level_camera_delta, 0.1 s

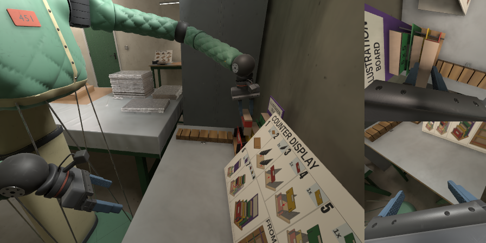R -216 392 339, 62 71 33, 57 -12 -81, 110. L 279 312 704, 17 98 -3, -97 18 19, 32. Base. Camera 500, -2 44 90, 100 4 0

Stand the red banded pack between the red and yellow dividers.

R500500500 L500507501500500500495 B500500500
